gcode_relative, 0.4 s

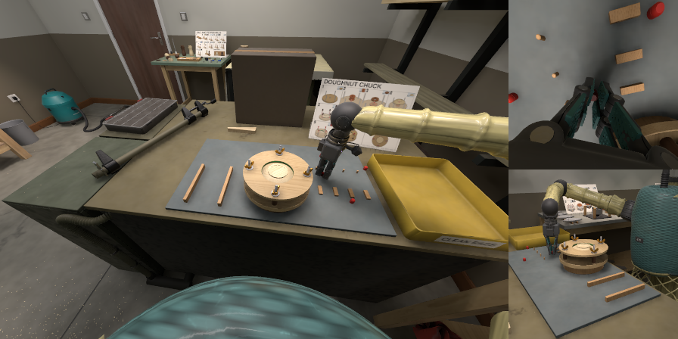R 643 -198 50, 0 1 -100, -86 51 0, 10. Camera 133 9 517, 72 10 -69, 13 -99 0

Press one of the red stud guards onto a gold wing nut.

G91 G1 X-11.3 Y48.4 Z88.7 A0.0 B-0.2 C-0.5 S6.7
